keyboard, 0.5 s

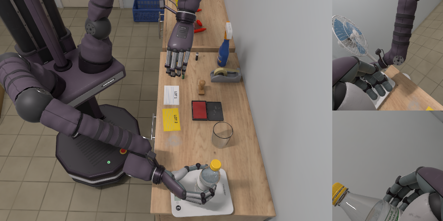R 132 734 280, 97 -1 26, 26 0 -97, 54, tips 15 7 140, 21 76 140, 4 77 141, -13 77 137, -28 73 120. L 28 560 628, 0 100 0, 30 0 95, 70, tips 15 1 140, 21 -84 141, 4 -85 141, -13 -85 136, -27 -87 121. Camera 884, -1 80 60, 100 1 0

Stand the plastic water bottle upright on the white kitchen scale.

R> d2 f2 s1 x15 L> x1
